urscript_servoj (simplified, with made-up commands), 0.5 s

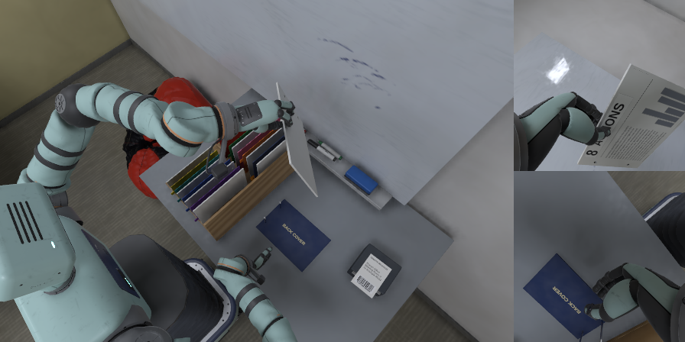R joints 58 60 -87 129 46 -88 -57, 429 -193 832, 94 2 -34, -34 -1 -94, 22, tips 13 22 105, 18 56 105, 4 57 105. L joints 135 28 -79 69 85 -71 75, 564 -134 1375, 60 -10 -80, -70 41 -58, 0, tips 12 -33 104, 18 -43 105, 3 -46 104. Torso joints 251. Base. Camera 308 -381 1872, 26 37 -89, 73 -68 -8
right: servoj([1.0181, 1.0443, -1.5105, 2.2601, 0.8058, -1.5423, -0.9992])
right: rq_move(185)
right: set_thumb([0.013, 0.022, 0.105])
right: set_index([0.018, 0.056, 0.105])
right: set_middle([0.004, 0.057, 0.105])
left: servoj([2.3628, 0.4936, -1.3816, 1.2082, 1.4767, -1.2448, 1.3114])
left: rq_move(255)
left: set_thumb([0.012, -0.033, 0.104])
left: set_index([0.018, -0.043, 0.105])
left: set_middle([0.003, -0.046, 0.104])
set_torso([0.251])
set_base([0.000, 0.000, 0.0000])

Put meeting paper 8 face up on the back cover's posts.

right: servoj([1.0176, 1.0471, -1.5088, 2.2669, 0.8003, -1.5488, -0.9936])
right: set_thumb([0.013, 0.022, 0.104])
right: set_index([0.018, 0.057, 0.106])
left: servoj([2.3773, 0.5010, -1.4118, 1.2199, 1.4789, -1.2218, 1.3259])
left: set_thumb([0.015, -0.050, 0.097])
left: set_index([0.017, -0.033, 0.100])
left: set_middle([0.004, -0.042, 0.103])
set_base([0.000, 0.000, -0.0001])
